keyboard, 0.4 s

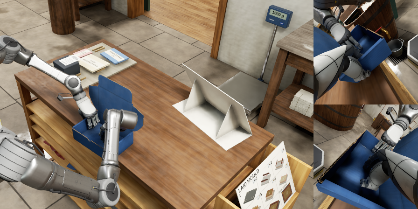R -176 1171 1155, 0 100 2, -77 -1 64, 35, tips 15 27 133, 25 78 135, 6 78 135, -12 81 131. L -290 1164 1264, 5 100 6, -71 0 71, 6, tips 17 -40 133, 24 -62 135, 7 -61 135, -11 -62 131. Base. Camera 1189, 3 63 78, 100 -5 0

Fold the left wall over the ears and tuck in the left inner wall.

R> z7 L> f5 x6 thumb 0 3 1 index 1 -1 1
